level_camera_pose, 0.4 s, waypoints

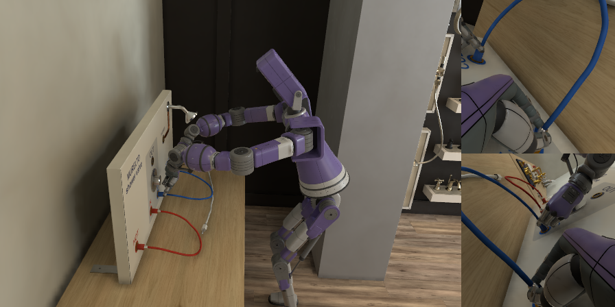R -254 917 1799, -45 87 -22, -3 -26 -96, 0, tips 15 36 123, 16 56 127, 7 45 63, -10 43 56. L -266 920 1559, -45 82 -36, -5 -42 -91, 0, tips 19 -37 124, 17 -58 125, 7 -44 64, -10 -42 56. Base. Camera 1875, 1 42 91, 100 -3 0
R437729700455587478497474404000t500500500i500500500m500500500r500500500 L433730640455582464495458409000t500500500i500500500m500500500r500500500 B500500500

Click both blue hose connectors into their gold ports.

R438730700455587478496474403000t502517494i505475489 L435730640454581464496458409000t498483493i502516494m500499499r500499499 B501500499
